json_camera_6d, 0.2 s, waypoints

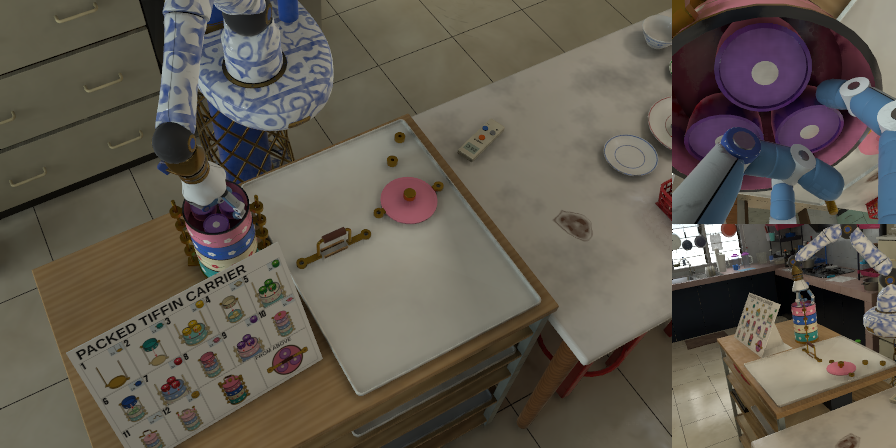R -234 -34 1475, 19 43 88, 81 -58 11, 49, tips 0 29 102, 31 16 147, -31 16 147. Base. Camera 1419, -1 -55 -84
{"arm": {"position": [-0.234, -0.034, 1.475], "rotation": [-0.559, -0.690, 0.460, 0.807, -0.581, 0.109], "gripper": 0.049, "thumb": [0.000, 0.029, 0.102], "index": [0.031, 0.016, 0.147], "middle": [-0.031, 0.016, 0.147]}, "base": [0.000, 0.000, 0.000]}

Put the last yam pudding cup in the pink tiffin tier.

{"arm": {"position": [-0.234, -0.033, 1.475], "rotation": [-0.548, -0.695, 0.466, 0.813, -0.573, 0.101], "gripper": 0.053, "thumb": [0.000, 0.029, 0.102], "index": [0.036, 0.019, 0.147], "middle": [-0.036, 0.019, 0.147]}, "base": [0.000, 0.000, 0.000]}
